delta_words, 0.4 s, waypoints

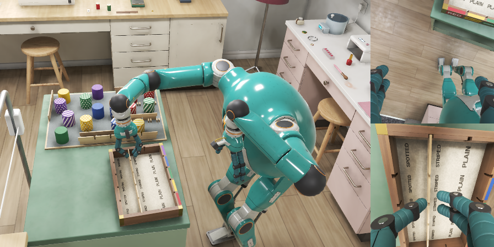R -156 1132 1192, 16 98 -10, 94 -12 33, 14, tips 0 -16 146, 12 15 146, -12 15 146. L 208 994 1014, 0 100 1, -43 -1 90, 126, tips 0 75 145, 12 -74 147, -12 -74 147. Base. Camera 1242, 4 63 78, 100 -6 0

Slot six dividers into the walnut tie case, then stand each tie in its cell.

R left 21 up 5 away 48 tipaway 4 ccw 25 tipright 2t500500500i500500501m500500500 L right 0 B500500500
